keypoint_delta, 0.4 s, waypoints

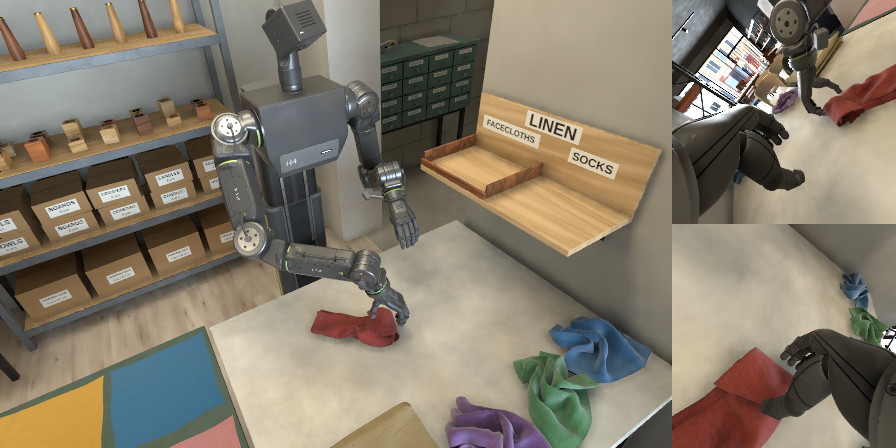R 71 849 739, -24 97 -2, 97 24 9, 56, tips 12 5 104, 18 74 105, 3 74 105, -11 74 102, -23 75 92. L 134 736 917, 13 97 -22, -15 24 96, 44, tips 12 -11 104, 18 -67 105, 4 -68 105, -11 -68 102, -23 -70 91. Base. Camera 907, -4 58 81, 100 8 0

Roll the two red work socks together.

R524533503474485497478502497t500500500i500500500m500500500r500500500l500500500 L500500500500501505501499496t500500500i500500500m500500500r500500500l500500500 B500500500
